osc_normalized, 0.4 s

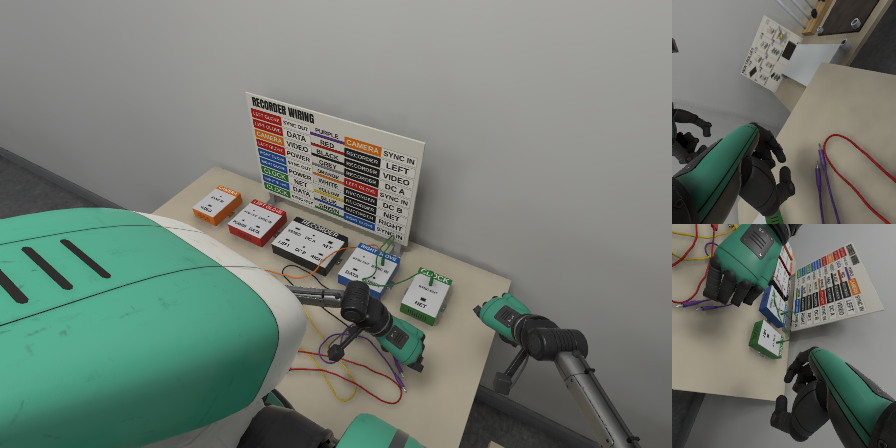R 506 -298 183, 43 -19 -88, 40 91 0, 10, tips 17 29 107, 18 65 108, 7 44 74, -10 40 66, -22 40 59. L 399 -141 89, 35 -5 -94, 16 99 1, 0, tips 18 -36 107, 18 -58 108, 6 -44 74, -10 -40 66, -21 -39 59. Base. Camera -27 -218 917, 61 36 -70, 50 -87 -1

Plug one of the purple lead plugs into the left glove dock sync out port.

[0.000, 0.000, 0.000, 0.000, 0.000, 0.000, 0.79, 0.000, 0.000, 0.000, 0.000, 0.000, 0.000, 0.000, 0.000, 0.000, 0.000, 0.000, 0.000, 0.000, 0.000, 0.000, 0.070, 0.074, 0.005, -0.012, 0.410, 0.486, 0.76, 0.000, 0.041, 0.000, -0.006, -0.041, -0.006, 0.000, 0.000, 0.000, 0.000, 0.000, 0.000, 0.000, 0.000, 0.000, 0.000, 0.000, 0.000]
